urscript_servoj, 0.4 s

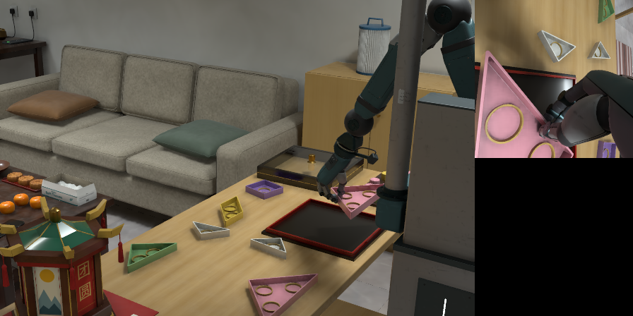R joints -90 16 136 7 -50, 77 383 131, 46 -8 -89, -61 70 -37, 0, tips 15 41 125, 22 55 125, 4 54 125. Torso joints 618. Base. Camera -1493 -307 834, 79 52 -33, 55 -83 1
servoj([-1.5684, 0.2775, 2.3734, 0.1195, -0.8658])
rq_move(255)
set_thumb([0.015, 0.041, 0.125])
set_index([0.022, 0.055, 0.125])
set_middle([0.004, 0.054, 0.125])
set_torso([0.618])
set_base([0.000, 0.000, 0.0000])

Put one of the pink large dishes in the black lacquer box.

servoj([-1.5651, 0.3503, 2.3874, 0.0295, -0.9173])
rq_move(253)
set_thumb([0.016, 0.062, 0.116])
set_index([0.020, 0.042, 0.120])
set_middle([0.004, 0.048, 0.122])
set_base([0.000, 0.000, 0.0004])
